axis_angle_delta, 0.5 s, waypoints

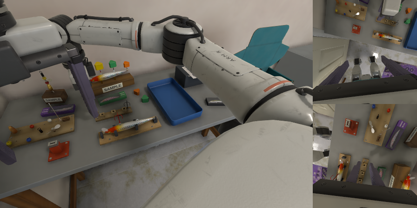R 584 -160 921, 0 0 -100, 96 -27 0, 35. L 371 -38 1085, 0 0 -100, 0 -100 0, 128. Base. Camera 130 -57 1296, 53 -51 -68, -69 -72 0

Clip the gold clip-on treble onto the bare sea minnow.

right position: 0.1 0.0 -4.0; rotation: 0.00 0.00 1.00 0.5
left position: 0.0 0.0 0.0
